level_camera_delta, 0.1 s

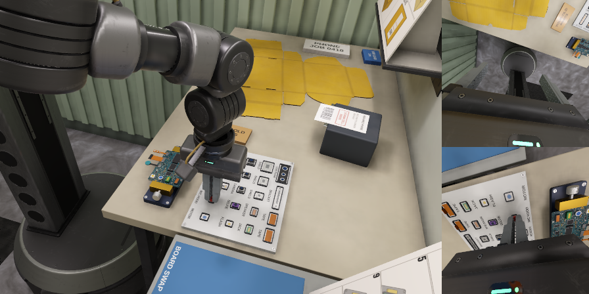R 2 507 449, 0 100 0, -96 0 29, 5. L -88 222 885, 0 100 0, -21 0 -98, 110. Base. Camera 530, 2 65 76, 100 -4 0

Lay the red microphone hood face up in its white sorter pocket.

R501501500500500500515 L500500500 B500500500
